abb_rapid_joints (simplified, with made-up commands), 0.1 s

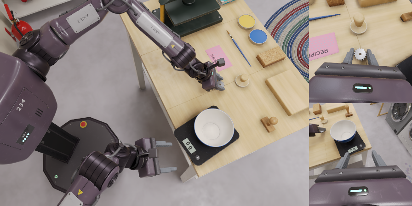R joints 88 21 -78 99 -64 -34 -54, 582 79 159, 64 38 -67, 51 -86 0, 69. L joints -64 131 29 79 -27 -12 -36, 677 476 16, 63 26 -74, 38 -92 0, 40. Torso joints 674. Camera 604 -41 935, -17 33 -93, 93 37 -4
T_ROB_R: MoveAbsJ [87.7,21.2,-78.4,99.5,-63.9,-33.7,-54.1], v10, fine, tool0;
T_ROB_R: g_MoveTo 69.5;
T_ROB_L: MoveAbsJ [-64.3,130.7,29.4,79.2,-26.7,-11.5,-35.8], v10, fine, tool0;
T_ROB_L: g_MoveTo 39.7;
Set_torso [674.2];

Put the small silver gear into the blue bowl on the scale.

T_ROB_L: MoveAbsJ [-62.9,130.3,29.3,79.9,-27.6,-11.3,-35.9], v60, fine, tool0;
T_ROB_L: g_MoveTo 0.5;
